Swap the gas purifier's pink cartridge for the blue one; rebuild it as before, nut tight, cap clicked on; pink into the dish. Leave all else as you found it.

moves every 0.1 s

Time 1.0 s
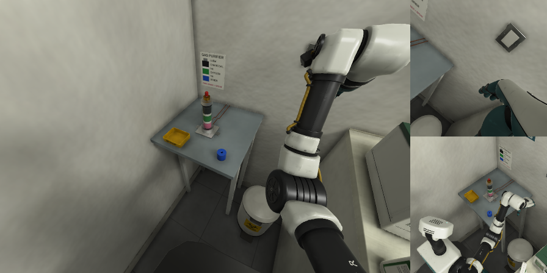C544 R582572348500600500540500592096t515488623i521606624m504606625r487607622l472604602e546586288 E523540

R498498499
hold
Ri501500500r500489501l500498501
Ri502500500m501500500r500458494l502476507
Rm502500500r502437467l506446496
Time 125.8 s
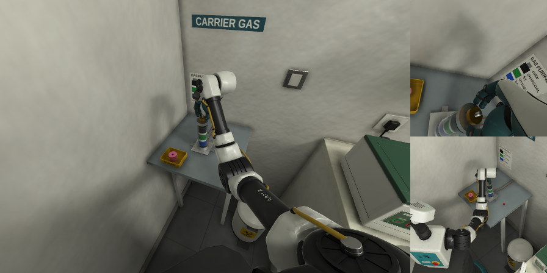C542 R498604398500600500442500582040t515519624i524574625m506574626r490540566l479539560e524602317 E475540

hold
R499499498t500506500i500494500m500493500
R499500498t500512500i500488500m500487500
Rt500512500i500488500
Rt501506498i499497499m500497498r500500499l500500499
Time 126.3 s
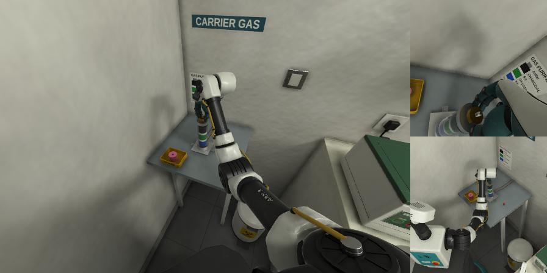C542 R498604398500600500442499582026t515526625i524567626m506566626r490540566l479539560e524603317 E475540

Rt502516495i498495498m499494496r500500497l500500498
Rt503526490i498490496m499489494l501500497
Rt503527491i498488496m499488495r500500497
Rt503527491i498486496m500486495r500500497l501501497
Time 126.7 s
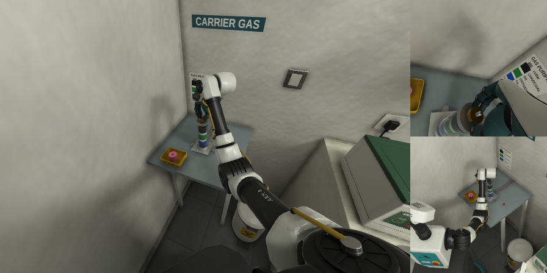C542 R498604398500600500442500581023t514528624i524566625m506566625r490540563l479539557e524603317 E475540

Rr500500497
Rr500500497l500500498
Ri498487496r500500497l500500498
hold
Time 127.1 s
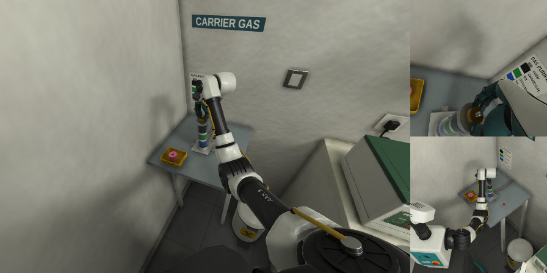C542 R498604398500600500442500581023t514527624i524566625m506565625r490540560l479539554e524603317 E475540

Rr500501498l500501498
hold
R499497499
Rt504528490r499501499l500501499
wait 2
R499498498500522500500t503528490r500501499
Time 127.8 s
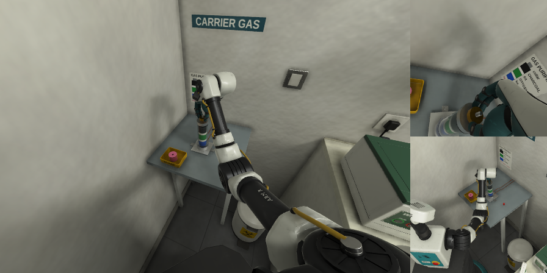C542 R498604398500600500444500583023t514527624i524566625m506565625r490542557l478541551e524603317 E475540

R499498499500543500500
R499498499500555499500
R500498499500557499500t509528490i498488496r500501499
R500498498500557499500t513528490
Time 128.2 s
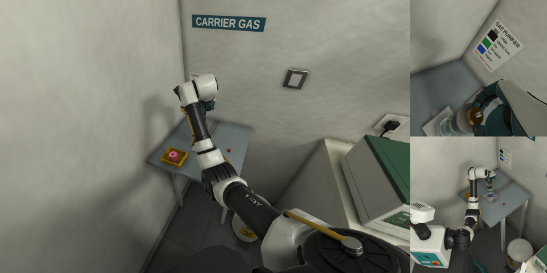C542 R498604398499600500513500599021t505529623i524564625m507565625r490543556l478541551e511603312 E475540

R499497498500554499500
R499497498500543499500t517527491
R499497498501530499500
R498497498501522500500t519527491i497487496
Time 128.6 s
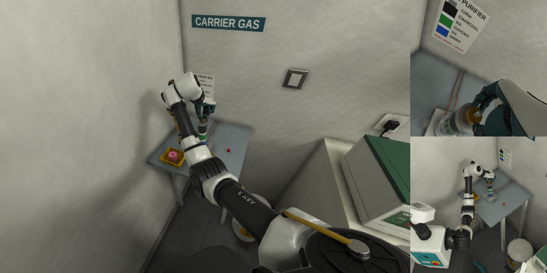C542 R498604398500600500558500581020t507529623i524565625m506564625r490543556l478541551e502597312 E475540

R497497499500520500500
R497497500500519500500
R497498499500519500500t519527490i497486495m499489495
R499498499500499500500
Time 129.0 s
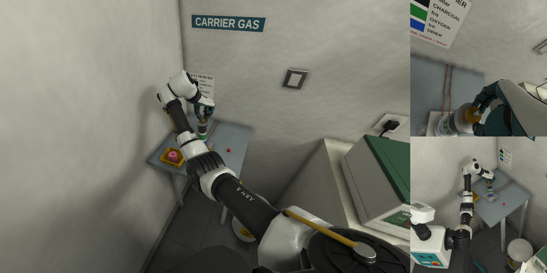C542 R498604398501600500577499564019t507530623i524566625m506562624r490543556l478541551e500593314 E475540

Rt520526490i498485495
Rt520526490m500492497
Rm500495498
hold
Rt515523491i497486495m500496498
Rt507510497i499494498m500498499
R496497502t500499500i500501500m500501500
Rt500497500i500503500m500503500
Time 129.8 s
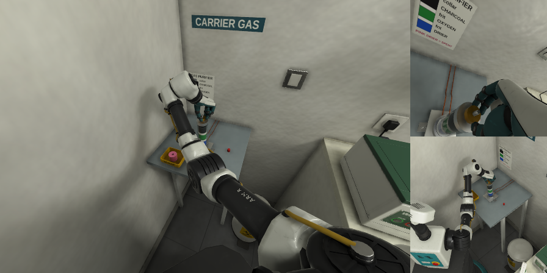C542 R499604398501600500572500569019t510529623i524567625m505560624r490543556l478541551e500594313 E475540

Rt502496500i500505500m500504500
Rt504491500i500509500m501511500r500499504l500500502
Rt506491500i500505500m501512500l500499503
Rt505494501m501510501r500497504l501498506
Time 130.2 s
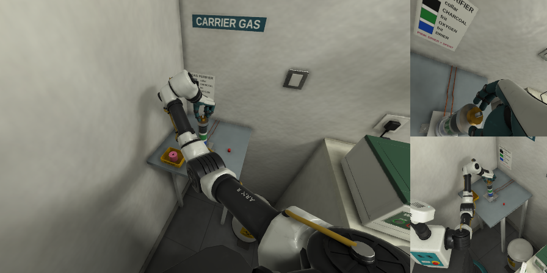C542 R498604398500600500572500569039t512519624i524575625m506572624r490542559l478541553e501594313 E475540

Rt502499501m500503501r500499505
Rt501502501m500499501r500499505l500500503
R500498498500498500500t500502500r500500504l500500502
R500498499500482500500l500500502
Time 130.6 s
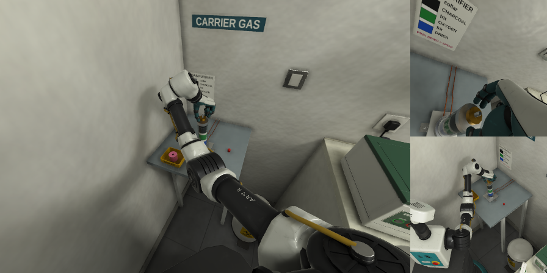C542 R498604398500600500572500569041t515519625i524575625m506575625r490540564l479540558e501594313 E475540

R500499499500461500500
R500498498500447500500r500500501
R500498498501443500500
R500497498501442500500
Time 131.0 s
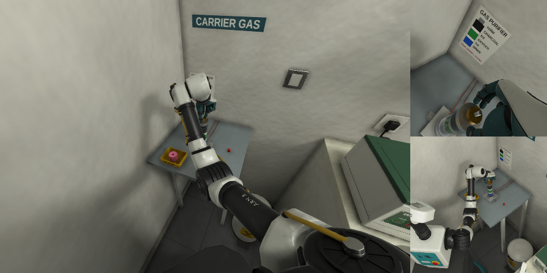C542 R498604398500600500516500599040t515519624i524575625m506575625r490540566l479539559e509603311 E475540

R500498499500441500500
R499498499500442500500
R499498499500444501500
R500497498500460501500
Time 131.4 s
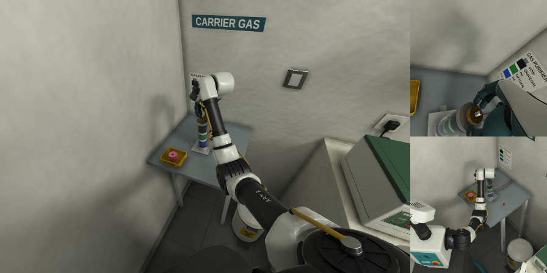C542 R498604398501600501448500586040t515519624i524575625m506575625r490540566l479539559e524602317 E475540

hold
R499498498499496501500
hold
R500498498500500500500
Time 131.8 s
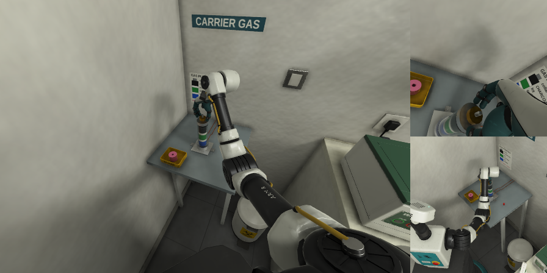C542 R498603398499600500428499569040t515519624i524575625m506575625r490540566l479540559e527600319 E475540

hold
R500499499
Rt500509500i499491500m500490500
R499499499t500512500i499488500m500488500
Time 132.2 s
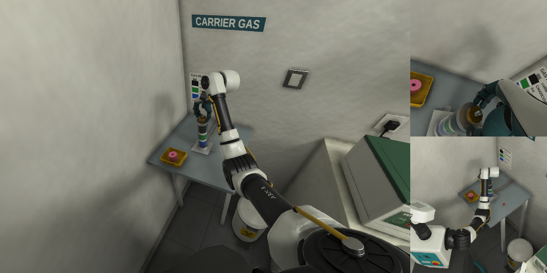C542 R498604398500600500428499569036t515521624i524573625m506572626r490540566l479540559e527601318 E475540

R499500498t500511500i500489500m500489500
Rt501504499i500499499m500499499r500500499
R500500498t502515495i499495497m500495496r500500497l500500498
Rt503525491i498490496m500490494
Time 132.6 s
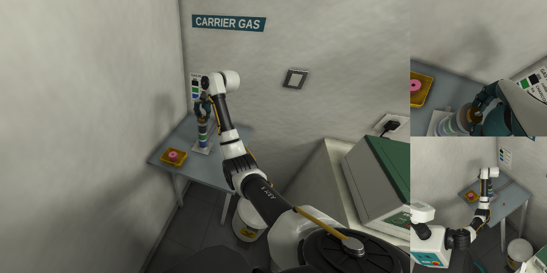C542 R498604398500600501428499569025t515527624i524568625m506567625r490540565l478540559e527601318 E475540

Rt503525491i498488497m500488495r500500497l501500497
Rt503525491i498486496m499486495r500500497
Rr500500497l501501498
Rr500500497l500501498
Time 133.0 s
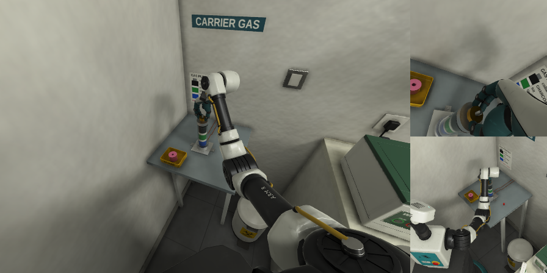C542 R498604398500600500428499569023t515529624i524567625m506566625r490540561l479540556e527601318 E475540

Rr500500497l500500498
Rm500487495l500500498
Rr500501498l500501498
R499498499500502500500
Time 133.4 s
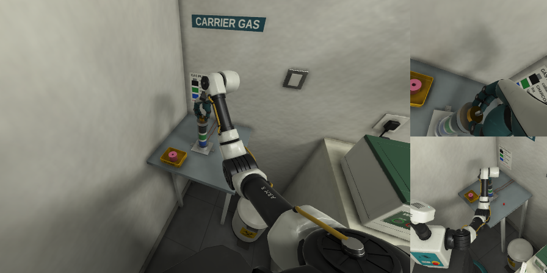C542 R498604398500600500428499569023t515529624i524567625m505566625r490541558l479541553e527601318 E475540

R499499499500518500500
R499499499500539500500r499501499l500501498
R499499499500554500500
R500499499500559499500t508526491r500501499
